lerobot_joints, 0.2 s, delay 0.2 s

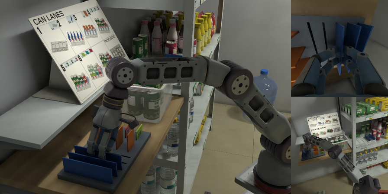R joints 21 36 48 5 76 -51, 1003 -242 57, 35 -4 -94, 82 50 28, 0, tips 18 -7 146, 18 8 146, -18 8 147, -18 -7 147. Torso joints 95. Base. Camera 1387 407 600, -59 -68 -44, -75 66 -1
{"j1.pos": 20.8, "j2.pos": 36.3, "j3.pos": 47.6, "j4.pos": 5.3, "j5.pos": 76.2, "j6.pos": -51.1, "grip.pos": 0, "thumb_x.pos": 18.3, "thumb_y.pos": -6.6, "thumb_z.pos": 146.1, "index_x.pos": 18.4, "index_y.pos": 8.0, "index_z.pos": 146.4, "middle_x.pos": -18.4, "middle_y.pos": 7.8, "middle_z.pos": 146.8, "ring_x.pos": -18.4, "ring_y.pos": -6.8, "ring_z.pos": 146.5, "t1.pos": 94.6, "forward.pos": 0.0, "left.pos": 0.0, "turn_left.pos": 0.0}

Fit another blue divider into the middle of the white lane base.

{"j1.pos": 20.8, "j2.pos": 37.4, "j3.pos": 42.4, "j4.pos": 5.3, "j5.pos": 80.1, "j6.pos": -50.7, "grip.pos": 0, "thumb_x.pos": 18.3, "thumb_y.pos": 9.3, "thumb_z.pos": 137.7, "index_x.pos": 18.4, "index_y.pos": -15.4, "index_z.pos": 132.9, "middle_x.pos": -18.4, "middle_y.pos": -17.6, "middle_z.pos": 132.4, "ring_x.pos": -18.4, "ring_y.pos": 16.4, "ring_z.pos": 133.2, "t1.pos": 94.7, "forward.pos": -0.1, "left.pos": 0.1, "turn_left.pos": 0.0}
